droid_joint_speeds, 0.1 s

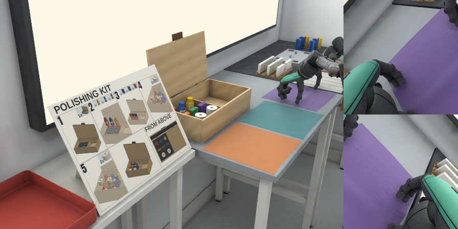R joints 49 40 -58 110 28 -74 50, 519 -97 820, 0 0 -100, 99 15 0, 48, tips 15 15 124, 24 80 125, 6 78 125, -11 40 66, -21 39 60. L joints 76 47 -88 107 42 -57 55, 533 102 820, 0 0 -100, -96 29 0, 50, tips 15 -13 124, 24 -78 125, 6 -79 125, -10 -40 66, -22 -39 60. Torso joints 234. Base. Camera 86 1621 1439, 52 -75 -42, -82 -57 0

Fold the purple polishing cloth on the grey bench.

[-0.03, 0.01, -0.01, 0.00, -0.03, 0.02, 0.01, 0.57, 0.000, 0.000, 0.000, 0.000, -0.013, -0.005, 0.000, -0.011, 0.000, 0.000, 0.000, 0.000, 0.000, 0.000, 0.000, -0.02, -0.02, 0.00, -0.04, -0.02, 0.03, 0.00, 0.51, 0.000, -0.033, -0.005, 0.000, 0.032, 0.000, 0.000, 0.009, -0.005, 0.000, 0.000, 0.000, 0.004, 0.000, -0.010, 0.000, 0.000, 0.000, 0.00]
